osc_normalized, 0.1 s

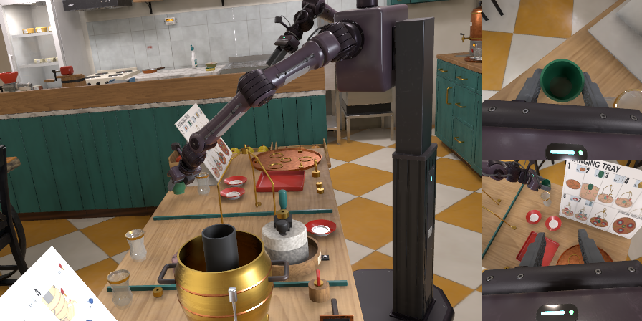R 442 14 451, 41 58 -71, 82 -58 0, 48. L 638 437 57, 67 -20 -71, -28 -96 0, 55. Base. Camera -543 1611 651, 57 -76 -30, -82 -57 -10

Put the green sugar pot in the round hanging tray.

[0.000, 0.000, 0.000, 0.000, 0.000, 0.000, 0.13, -0.021, -0.048, 0.131, -0.008, -0.004, 0.008, 0.17, 0.000, 0.000, 0.000]
